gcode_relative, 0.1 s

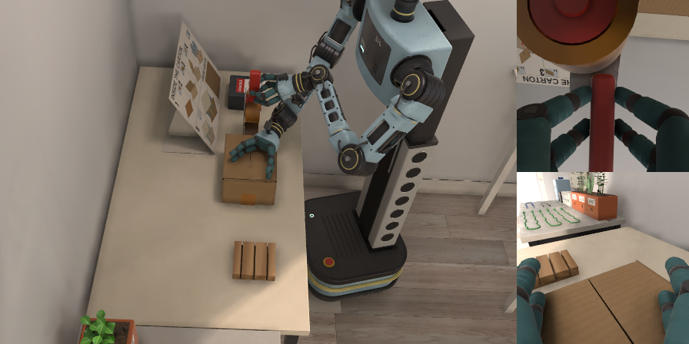R 495 86 155, 69 70 -17, 71 -70 0, 112, tips 19 -66 131, 19 66 131, -19 65 131, -19 -68 130. L 443 -97 290, 87 -28 -41, 28 96 -8, 15, tips 18 16 130, 19 -16 131, -19 -16 131, -19 15 130. Base. Camera 850 1288 1609, -19 -61 -77, -97 24 6

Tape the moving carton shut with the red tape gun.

T2 G91 G1 X-0.1 Y1.5 Z1.7 A1.9 B-0.3 C0.0 S0.2
